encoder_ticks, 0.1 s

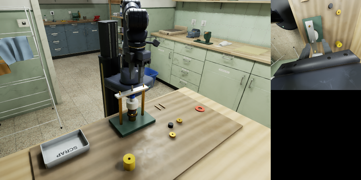R joints 43 32 56 0 92 53, 432 -343 1075, 0 0 -100, 100 -9 0, 42. Torso joints 436. Base. Camera 849 -804 1360, -59 65 -48, 73 68 1
2533,2412,2684,2046,3094,2647,42,436,0,0,2048

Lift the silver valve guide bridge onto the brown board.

2550,2397,2722,2046,3071,2695,42,436,0,0,2048
